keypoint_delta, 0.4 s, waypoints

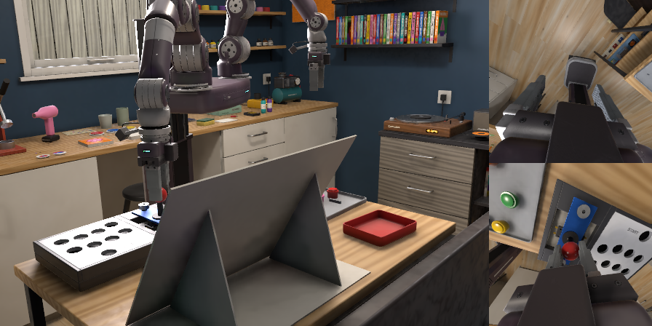R -203 333 1032, 0 100 -1, -22 -1 -98, 33. L 259 176 1754, 0 100 0, -34 0 -94, 94. Base. Camera 1263, -1 25 97, 100 3 0

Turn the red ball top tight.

R500500501508500455494501542 L500500500 B500500500
